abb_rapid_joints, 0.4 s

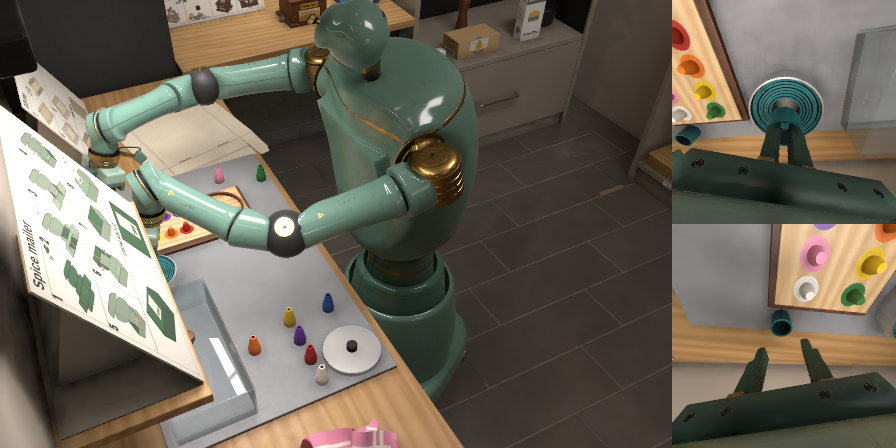R joints 91 31 -70 65 99 -94 40, 704 -232 87, 32 11 -94, -34 94 0, 46. L joints 89 -3 -62 54 93 -114 65, 648 -14 88, 19 -7 -98, 35 94 0, 11. Torso joints 226. Base. Camera 729 1056 1084, -33 -66 -67, -89 45 0
T_ROB_R: MoveAbsJ [90.9,31.1,-70.2,65.2,98.6,-93.6,39.6], vmax, fine, tool0;
T_ROB_R: g_MoveTo 45.8;
T_ROB_L: MoveAbsJ [88.9,-2.9,-62.2,53.5,92.9,-113.6,65.5], vmax, fine, tool0;
T_ROB_L: g_MoveTo 11.1;
Set_torso [226.5];
Set_base [0.0,0.0,0.0];

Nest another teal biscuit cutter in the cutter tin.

T_ROB_L: MoveAbsJ [89.5,-2.5,-63.9,53.6,93.5,-112.1,65.2], vmax, fine, tool0;
T_ROB_L: g_MoveTo 13.0;
Set_base [0.0,-0.1,0.0];
